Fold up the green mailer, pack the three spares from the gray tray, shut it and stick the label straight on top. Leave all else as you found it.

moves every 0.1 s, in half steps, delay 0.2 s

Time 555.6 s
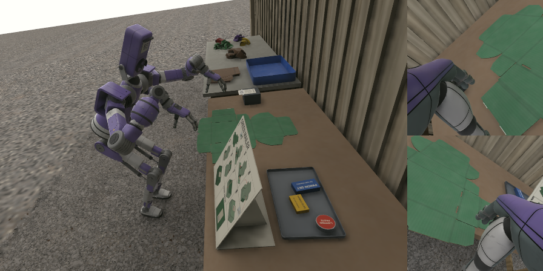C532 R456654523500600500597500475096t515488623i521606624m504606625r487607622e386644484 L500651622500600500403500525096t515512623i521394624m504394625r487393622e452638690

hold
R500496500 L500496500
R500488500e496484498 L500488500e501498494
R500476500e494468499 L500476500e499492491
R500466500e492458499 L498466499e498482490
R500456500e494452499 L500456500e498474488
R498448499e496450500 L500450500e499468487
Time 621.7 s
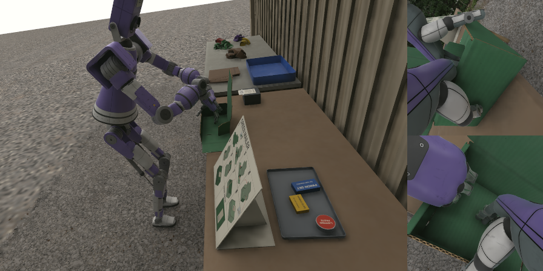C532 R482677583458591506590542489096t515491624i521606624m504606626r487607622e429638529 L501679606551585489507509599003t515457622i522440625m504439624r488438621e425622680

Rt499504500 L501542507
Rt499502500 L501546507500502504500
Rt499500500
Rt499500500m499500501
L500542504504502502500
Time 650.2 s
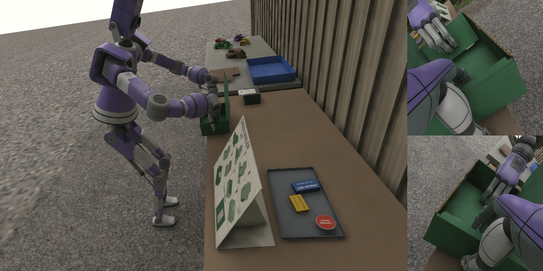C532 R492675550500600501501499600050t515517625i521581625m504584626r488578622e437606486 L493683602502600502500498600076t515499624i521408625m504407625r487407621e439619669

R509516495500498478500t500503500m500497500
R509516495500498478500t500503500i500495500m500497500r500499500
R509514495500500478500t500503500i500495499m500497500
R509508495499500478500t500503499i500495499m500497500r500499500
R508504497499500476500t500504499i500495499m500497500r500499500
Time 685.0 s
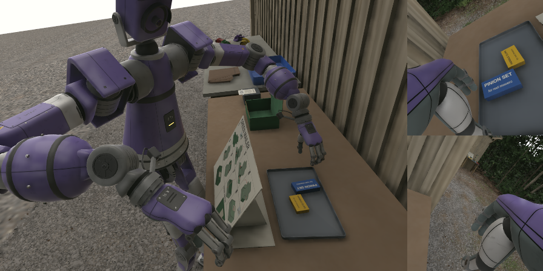C532 R489599316527595485584469454046t515517624i521578626m504578625r487578621e381557341 L584662443500600500475500597069t515495625i521411625m504411625r488410622e544577524

hold
L500500500501500498500
hold
hold
hold
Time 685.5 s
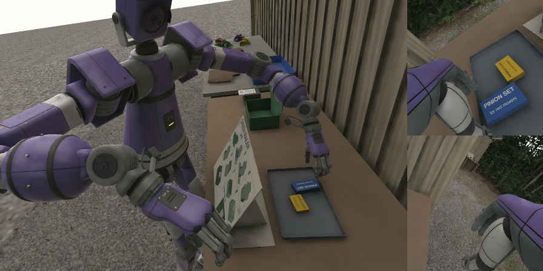C532 R489599316527595485584469454046t515517624i521578626m504578625r487578621e381557341 L584664432500600499490501600070t515495625i521411625m504411625r488410622e548583511

hold
L481522488
L465542474
L459554469
L467552475
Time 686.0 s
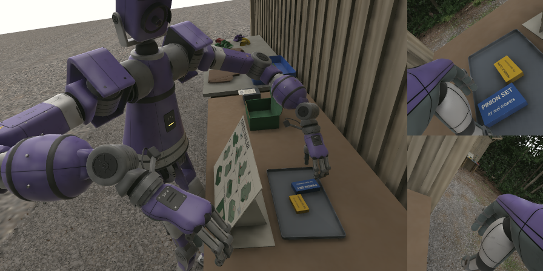C532 R489598316527595485584469454046t515517624i521578626m504578625r487578621e381557341 L583665431500600500490500599070t515495625i521411625m504411625r488410622e548584511

L479552487
L493546495e496522479
L500540500
L502530501
L500516500
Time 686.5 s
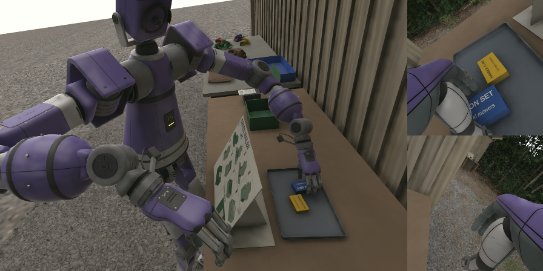C532 R489599316527595485584469454046t515517624i521578626m504578625r487578621e381557341 L576680426500600500490500600070t515495625i521411625m504411625r488410622e547591505

hold
hold
Lt500497500i500506500m500506500r500505500
Lt500491500i500511500m500511500r500511500
Lt500490500i500512500m500512500r500512500
Lt500490500i500505500m500506500r500506500
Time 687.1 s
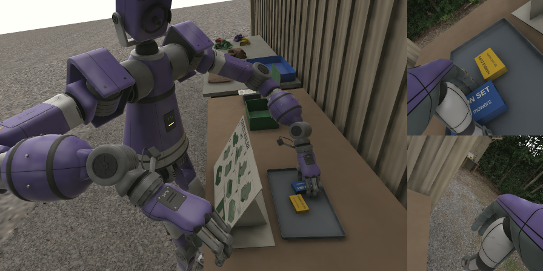C532 R489599316527595485584469454046t515517624i521578626m504578625r487578621e381557341 L576683426500600499490501600068t515495625i521412625m504412625r488411622e546593503

Lt500491500i500505500m500505500r500505500
Lt500497500m500502500
Lt501493499i500506499m500504499r500506500
Lt501487498i500508499m500504499
Li500507499r500502500
